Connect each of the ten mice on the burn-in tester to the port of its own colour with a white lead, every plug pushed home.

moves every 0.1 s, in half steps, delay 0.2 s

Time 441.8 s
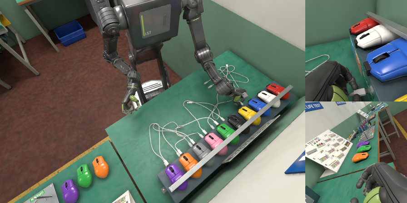C561 R465685335549534420414500448010t517529607i518565608m506543574r490540566l478539559e417681445 L623702356535587464424504435002t516466607i519443610m506455564r490457557l478458551e570675429

L509498487t507473480i508532471l500500499
L505498494
L503496497500502500500
L503496500
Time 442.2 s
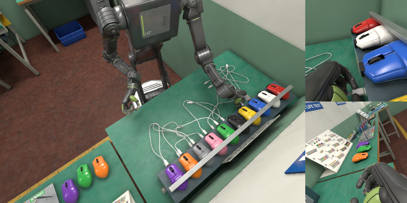C561 R465685335549534420414500448010t517529607i518565608m506543574r490540566l478539559e417681445 L623702353538587467430504429001t515465606i518442610m507455563r490457556l478458551e570673425

L501498499500502500500
L501498499
hold
hold
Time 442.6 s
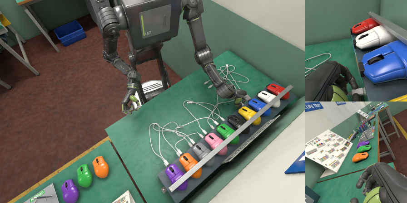C561 R465685335549534420414500448010t517529607i518565608m506543574r490540566l478539559e417681445 L623702353537587467429504430001t516465606i518442610m507455563r490457556l478458551e570673426

hold
L500496500t507474481i509532470
Lt505479487i506527479
L500498500t502492496i502511494
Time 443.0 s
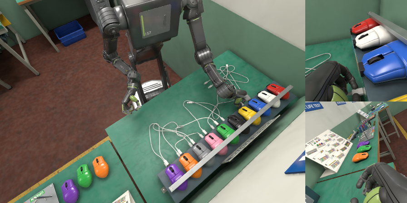C561 R465685335549534420414500448010t517529607i518565608m506543574r490540566l478539559e417681445 L623702353537587467429504430001t516465606i518442610m507455563r490457556l478458551e570673426

Lt499501500i500499500
Lt500503500i500496500
Lt499505500i499494500
Lt500510500i499489498m500501505r500502504l501501504
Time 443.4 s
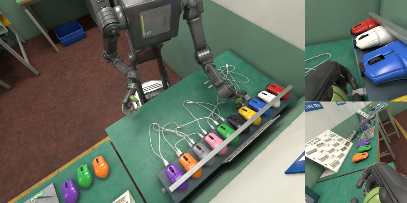C561 R465685335549534420414500448010t517529607i518565608m506543574r490540566l478539559e417681445 L623702354537587467429504430002t517466606i519442610m507455563r490457556l478458551e570673426

Lt501506500i499493498m500502507r500501504l500501503
Lt501502500i499497498m500502508r500502507l501502506
L499498504499502501500i500501499m500500506l500501503
L495502509499506501500m500499505r500500504
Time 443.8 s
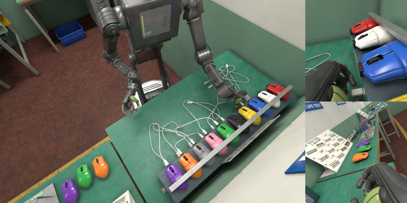C561 R465685335549534420414500448010t517529607i518565608m506543574r490540566l478539559e417681445 L624702353537587467429504430013t516473606i518434609m507456565r490458558l478459552e570673426

L492506515497512503500r500500502l500500502
L492508517497514503500r500500502
L494506516497514503500
L496504510r500500502l501500502
